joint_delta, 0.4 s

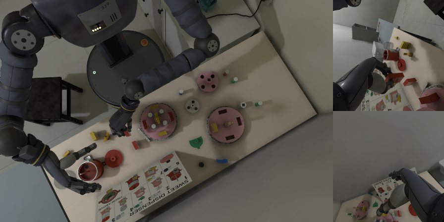R joints 38 47 3 125 65 -90 88, 517 -247 461, 30 79 -54, 87 -45 -18, 96, tips 15 -12 123, 21 106 124, 4 106 125, -13 107 122, -28 104 102. L joints 57 12 -86 107 30 -55 -9, 438 -152 164, 57 -8 -82, 13 99 -1, 11, tips 15 -34 124, 23 -60 125, 6 -60 125, -10 -42 56, -22 -42 51. Torso joints 684. Camera 571 -38 1201, -11 7 -99, 53 85 0

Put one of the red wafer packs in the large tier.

L519539571482479426572489t501490497i499505498m499505498r500500500l501501501
